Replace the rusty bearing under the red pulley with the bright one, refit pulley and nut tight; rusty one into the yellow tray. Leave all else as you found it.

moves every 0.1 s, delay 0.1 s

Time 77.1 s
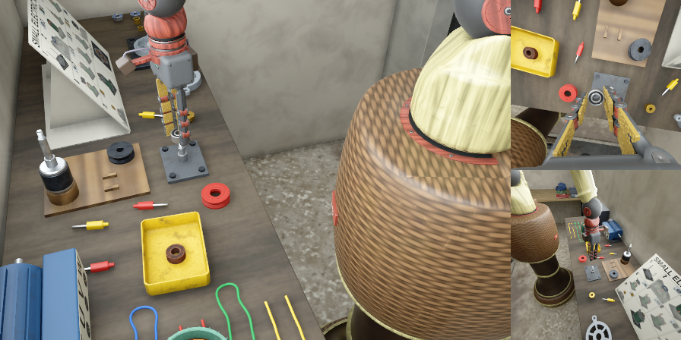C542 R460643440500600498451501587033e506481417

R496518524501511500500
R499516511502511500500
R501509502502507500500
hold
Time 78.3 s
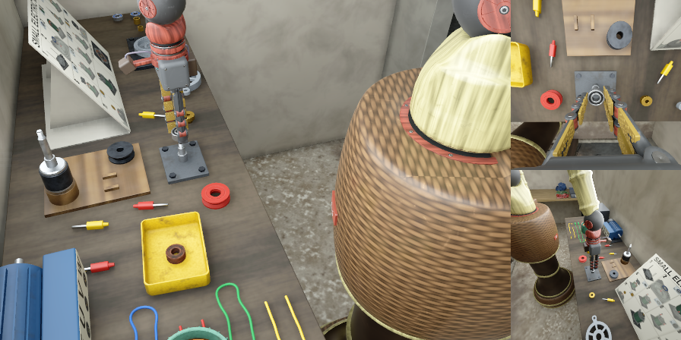C542 R459651448500600500466500594033e503489425

hold
R501502500
R501506499
R501510499
R501511499500500501500
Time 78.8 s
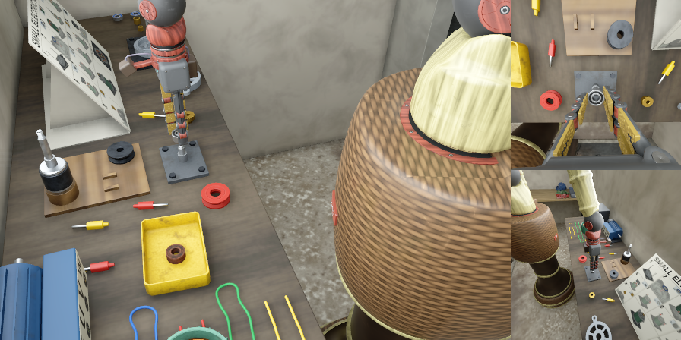C542 R459652448500600500466500594033e502490425

R501510499
R501508499500499501500
R501505499500493500500
R501504499500484500500
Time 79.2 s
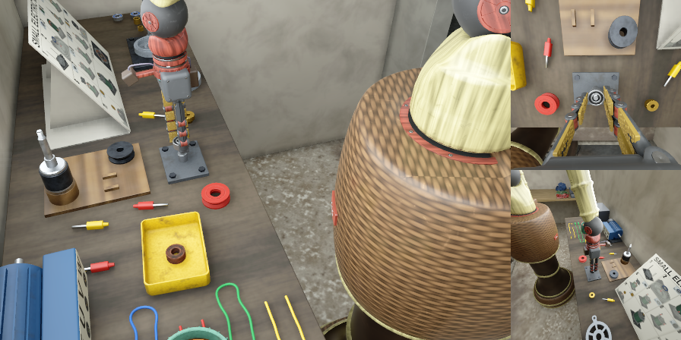C542 R459657448500600500465500594033e500494427

R501503500501469500500
R501503500501455500500
R501503500501448500500
R501503500500446500500
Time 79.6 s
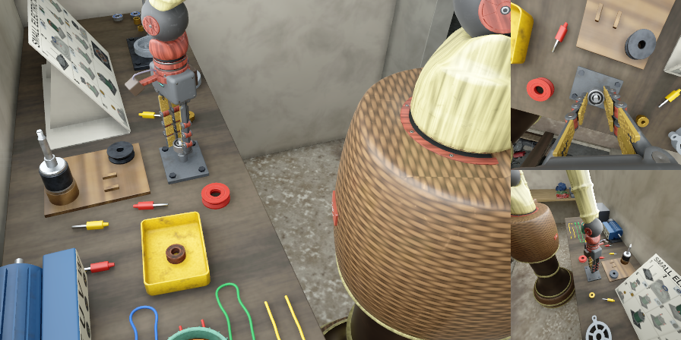C542 R459659448499600500430500572033e499495427

R501503500500446500500
R501503500501446500500
R501503500501446500500
R501504499501446500500
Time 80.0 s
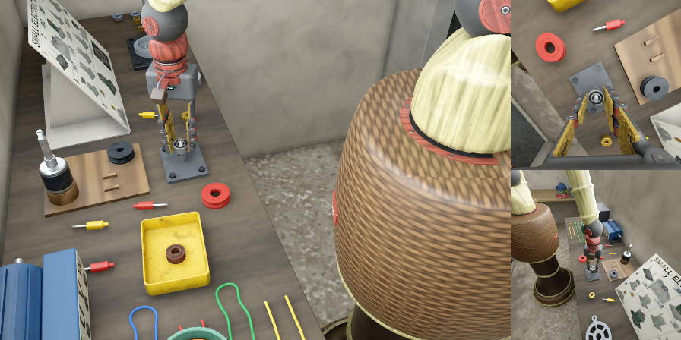C542 R458659449499600499400499503033e499496427

R501504499501446500500
R501504499501446500500
R501504499500446500500
R501504499500446500500
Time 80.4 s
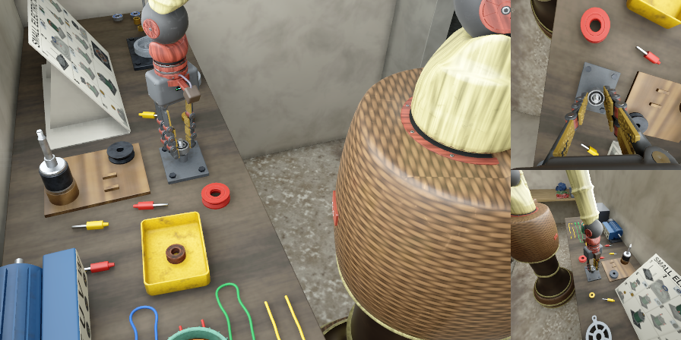C542 R458660448499600500426499432033e499496427

R501505499501446500500
R501505499501446500500
R501505499501446500500
R501505498501446500500
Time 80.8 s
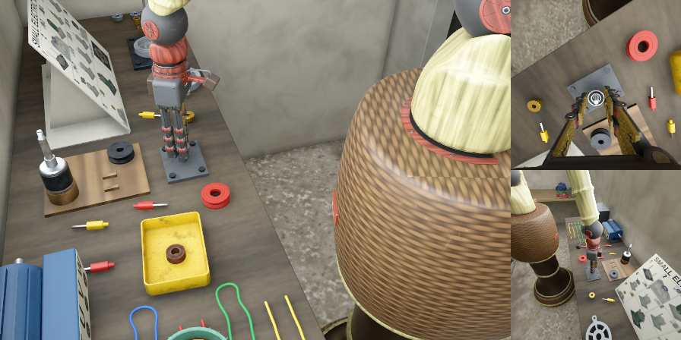C542 R458661448499600499494499400033e499497427

R501505498501446500500
R501505499501445500500
R501505499500445500500
R502505499500446500500
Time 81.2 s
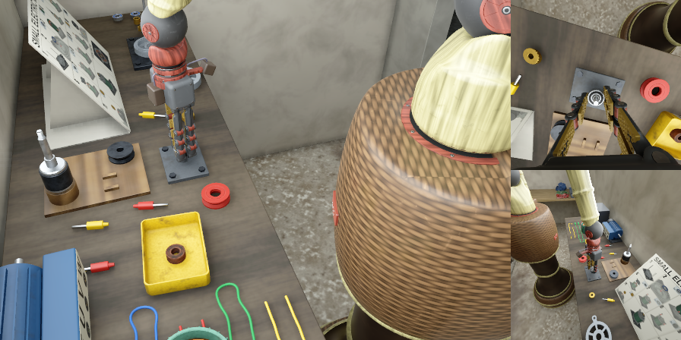C542 R458662448500600500566500425033e498498427

R502505499501446501500
R502505499501446501500
R502504499501445500500
R502503499501445500500
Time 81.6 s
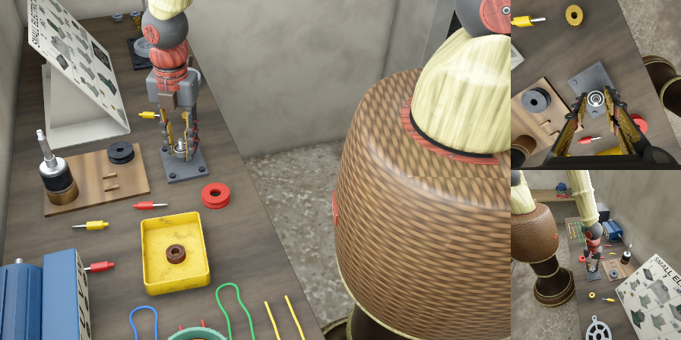C542 R458662448499600500600500492033e498498427

R502502499500446500500
R502501499500450500500
R502501499500467500500
hold
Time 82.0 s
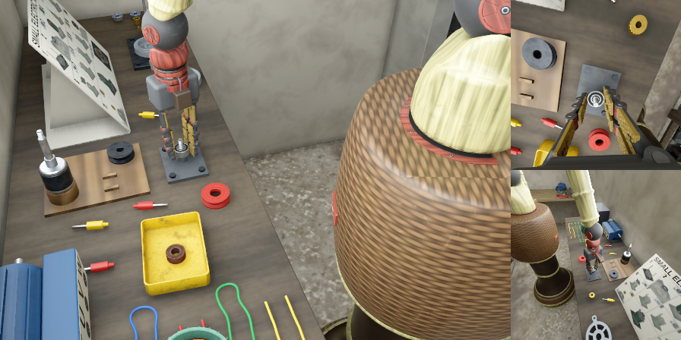C542 R458663448500600499578501562032e498499427

R502501499500497500500
hold
R502501499500499500522
hold
R502500499
hold
R502499499
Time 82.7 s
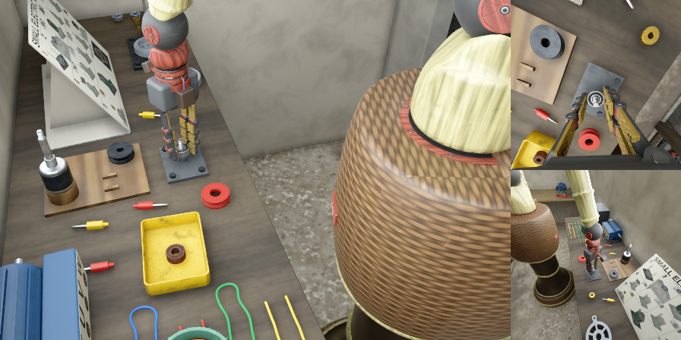C542 R458663448500600499571501571032e498499427

hold
R502498499500499500540
R501492499500499500536
R501484499501498500500
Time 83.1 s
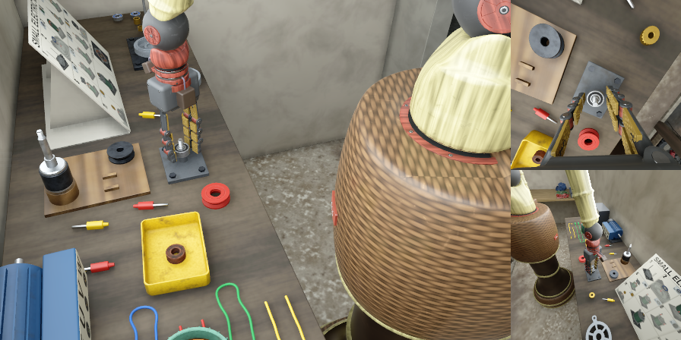C542 R459663448500600499570501571049e498499427

R500474499
R502466497500498500500
R509465488500498500500
R517470477500498500500
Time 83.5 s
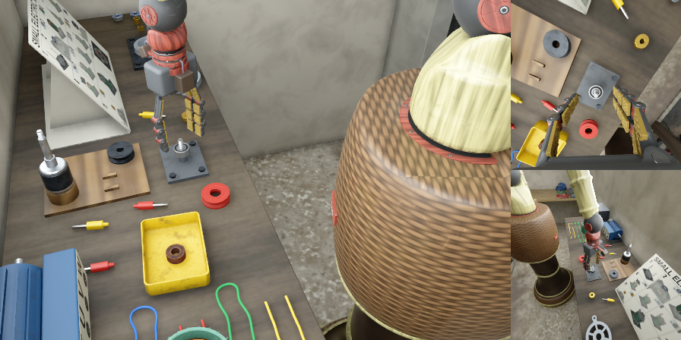C542 R459652447499600500568500573074e502491425

R524480467500498500500
R526490462499498500500
R528499460499498499500
R527505462500498499500
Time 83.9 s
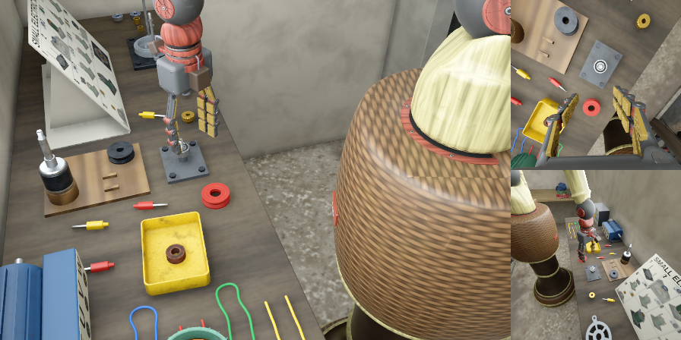C542 R469645434499600500566501575074e509481417

R525514466500498500500
R521522472499498500500
R513525483499498500500
R505521494499498500500
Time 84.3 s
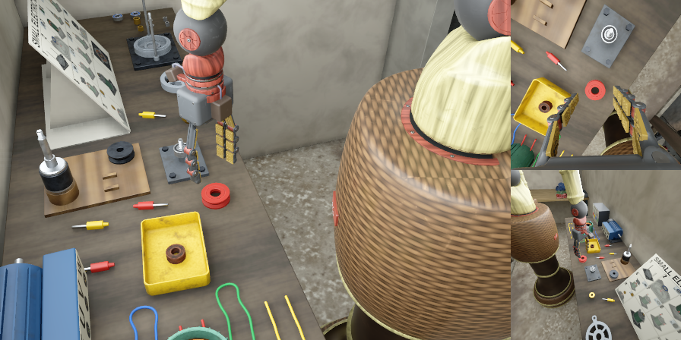C542 R478652420500600500564500577074e508482410

R502512499
hold
hold
hold
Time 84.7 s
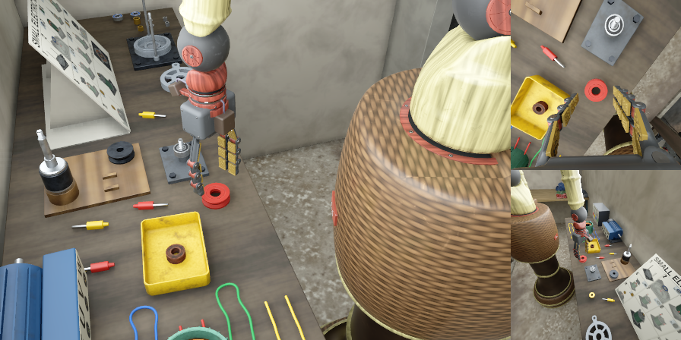C542 R478657420500600499563501578074e505487411

hold
hold
R500507500500500500497
R501516500
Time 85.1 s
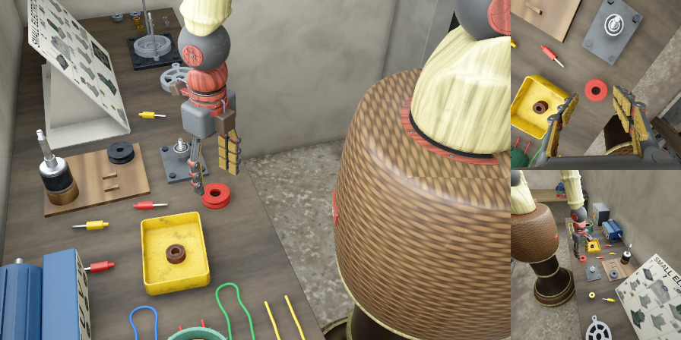C542 R478657420500600499563501578074e505487411

R502522500
R502522500
R502518500
R501511499501500501478
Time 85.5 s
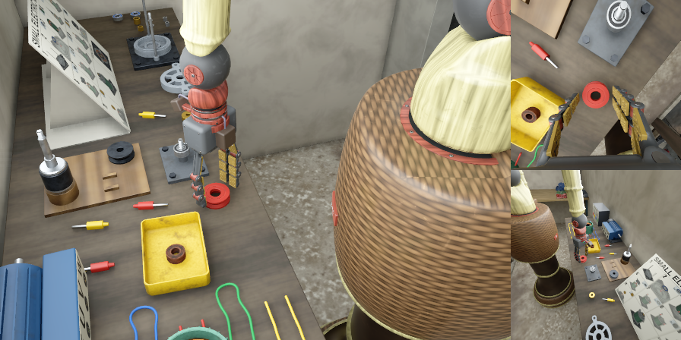C542 R479667420500600499563500578071e500494413

R501504500501499501500
R502500499
R501499500500499500500
hold
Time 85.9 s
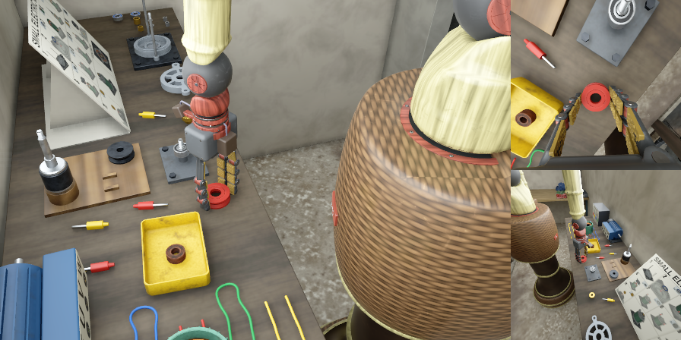C542 R479669420500600500562500579056e498497413

hold
R501486500
R500473501
R497459504500501500500
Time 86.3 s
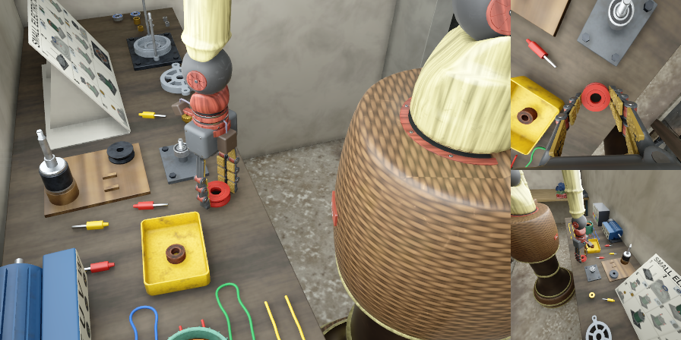C542 R479666420500600500562500579056e499496413

R495453509500503500500
R486456521500503500500
R478467532500503499500
R472482540500503499500
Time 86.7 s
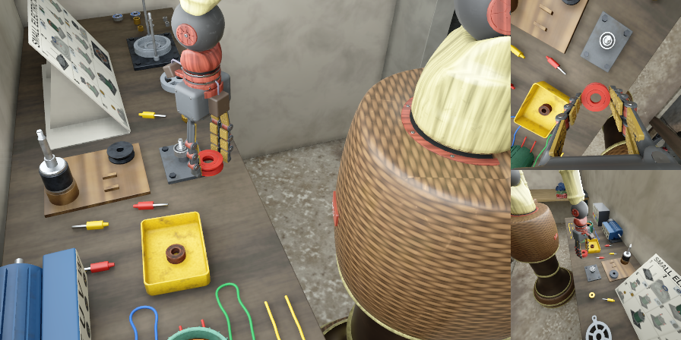C542 R475649426499600500564500577056e509482412

R470493543500503500500
R472500541500503500500
R475503536501503501500
R484507524501503501500
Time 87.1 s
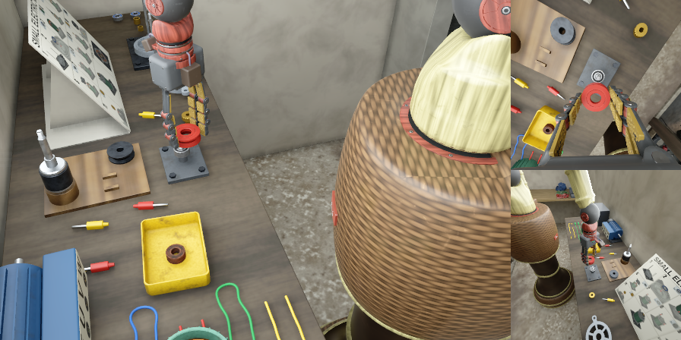C542 R462647443501600499568500574056e507484420

R492508512501503501500
R499505503
hold
R501498498
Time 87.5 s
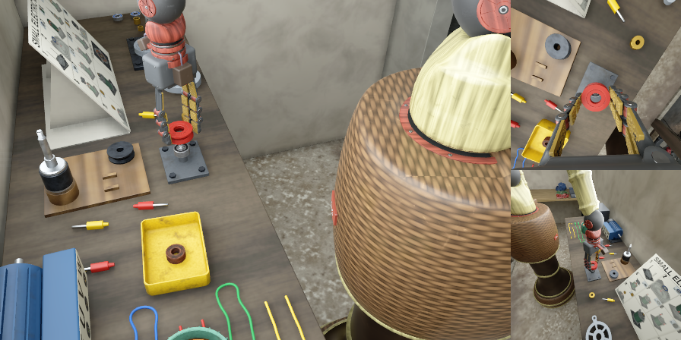C542 R459650448500600500570500572056e504489424

hold
hold
hold
R501502499500508500500
R501506499500515500500
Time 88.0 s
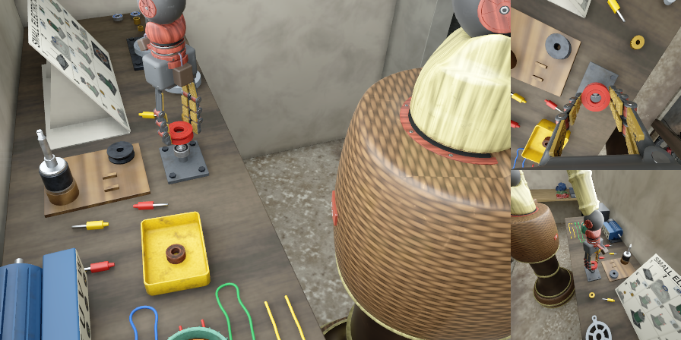C542 R459650448500600500570500572056e504489424

R501509499500518500500
R500510499500518500500
R500509499500518501500
R501507499500518501500
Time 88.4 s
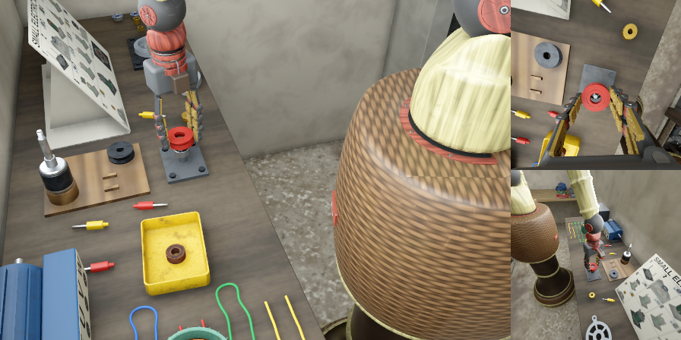C542 R458655448500600500585500553056e502492425

R501505499500519500500
R501504499500519500500
R500504499500518500500
R501505499501518500500
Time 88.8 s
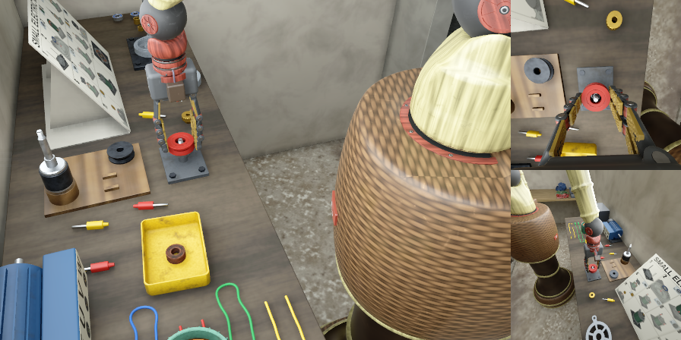C542 R458658448500600499596500528056e500495426

R501505500501518500500
R501503500500517500500
R501501500500510500500
R501500500500504500500
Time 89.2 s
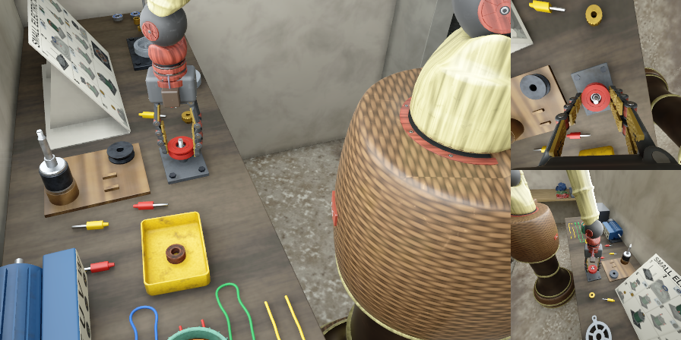C542 R458661448500600500600500502056e499497426

hold
hold
R501498500
hold
hold
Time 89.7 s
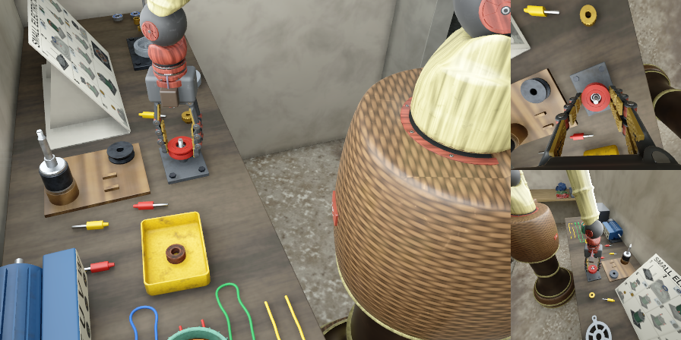C542 R458661448500600500600500498056e499497426

hold
R501498499
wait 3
R501498500500500500515
R501499500
hold
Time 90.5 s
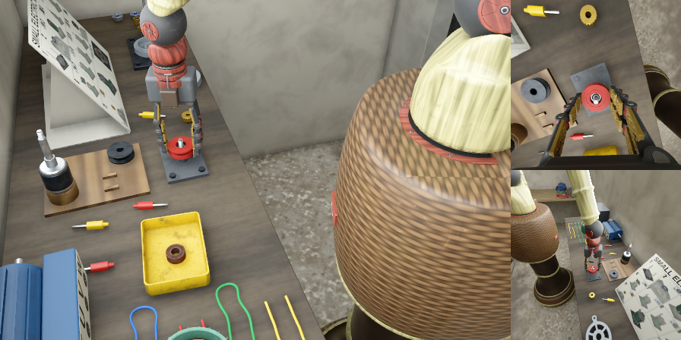C542 R458661448500600500600500498056e499497426

hold
R501499499
hold
hold
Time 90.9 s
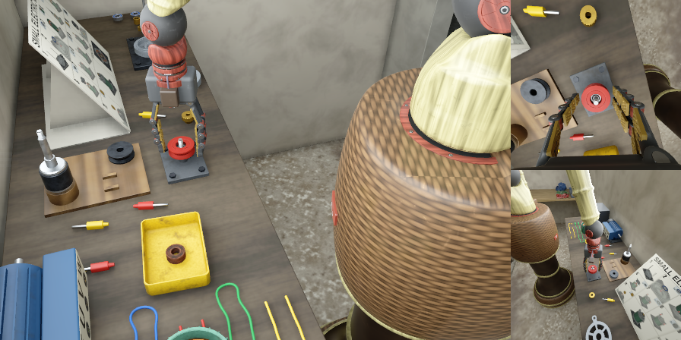C542 R458661448500600500600500498071e499497427

hold
R501497499
hold
R501496499500499501500
R501492499500495500500
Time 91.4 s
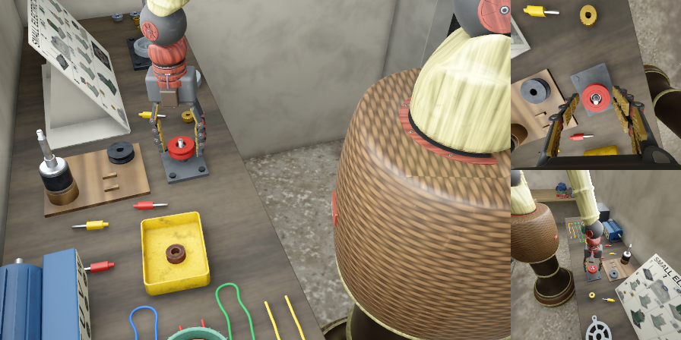C542 R458661448500600500600500498071e499497426

R501485499500491500476
R501476499500490500500
R501470503500490500500
R500469518500489500500
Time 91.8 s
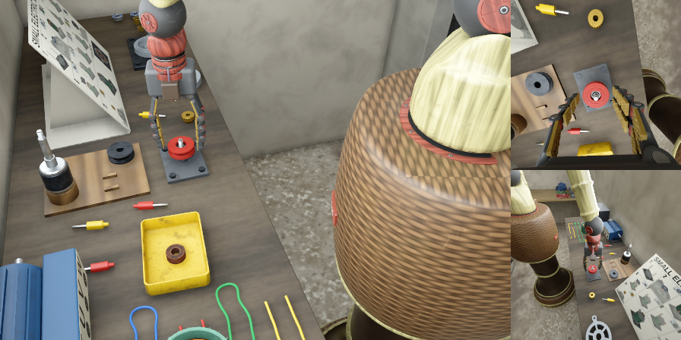C542 R458655448500600500600500509071e502493425

R500475534500489500500
R499485545500490500500
R498493550500490500500
R498499551500490499500
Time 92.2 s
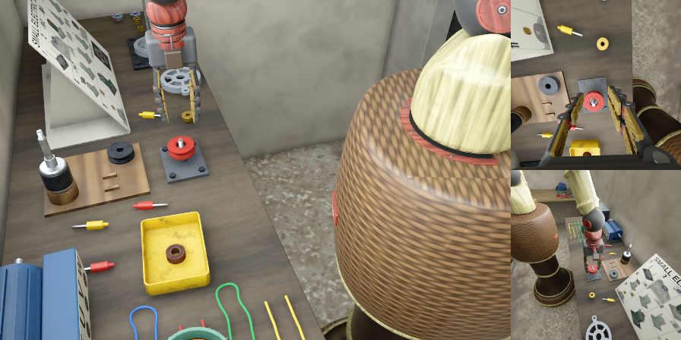C542 R458645460499600500597501524047e507488430

R499503549501490500500
R499512545501489500500
R500520537501489500500
R500524522501490500500
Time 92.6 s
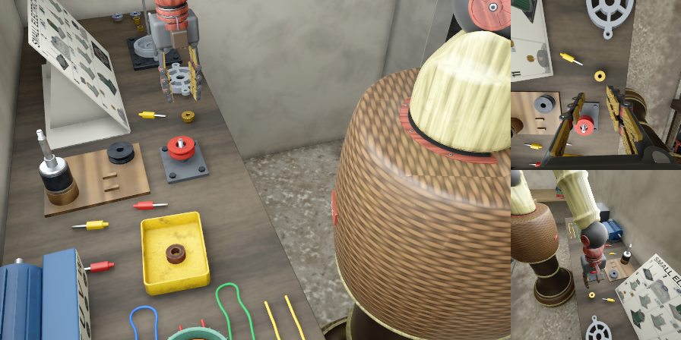C542 R457648481500600499592500539047e507495441

R501521507501491500500
R501512499501494501500
hold
hold
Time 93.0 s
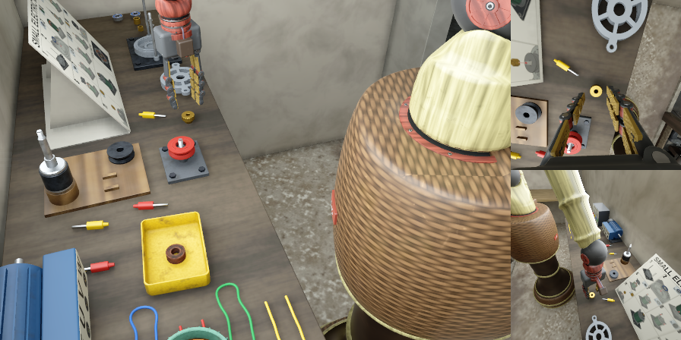C542 R457657488500600499586500550047e505503446

R501498499501500500500
hold
hold
R502505499500500500497
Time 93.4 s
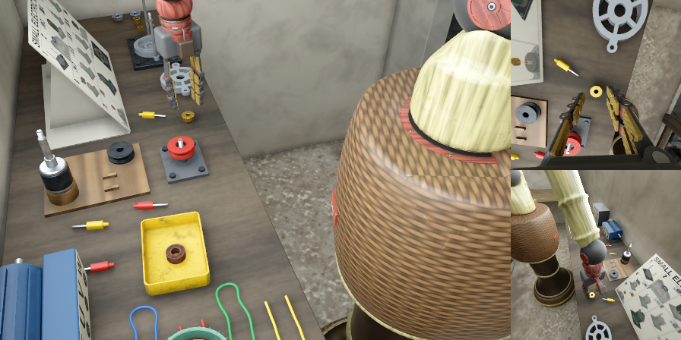C542 R457657488500600500586500551047e505503446

R503513499
R503518499
R501517500
R501513499
